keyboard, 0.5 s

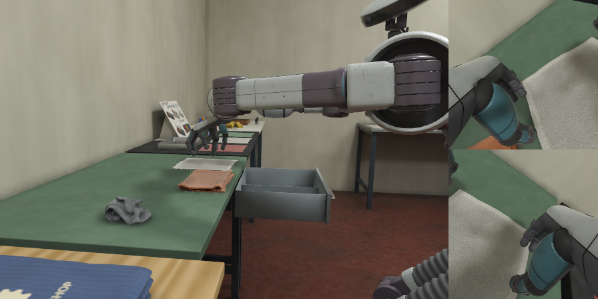R -45 272 1815, -3 100 1, -98 -3 19, 60, tips 21 18 153, 30 98 155, 6 98 154. L -88 267 1609, -2 100 0, 98 2 -17, 60, tips 21 -18 153, 30 -98 154, 6 -98 155. Base. Camera 1149, 0 16 99, 100 -1 0

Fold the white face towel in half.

R> a1 f22 w7 L> a2 f22 w8
